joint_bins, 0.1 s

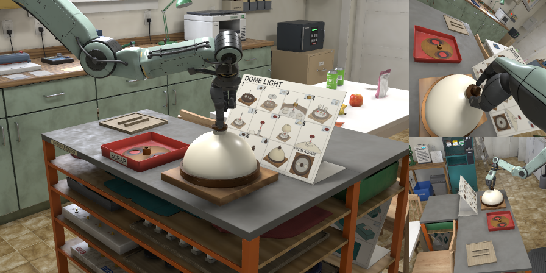R joints 27 37 64 38 -103 -89, 653 -156 197, 0 0 -100, 34 94 0, 21, tips 20 29 148, 20 84 150, 8 53 89, -13 48 79. Torso joints 836. Base. Camera 148 -1456 606, 32 90 -31, 94 -33 -1

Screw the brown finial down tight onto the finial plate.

126 138 109 124 121 104 43 128 123 129 128 132 129 128 128 129 128 128 129 128 128 128 128
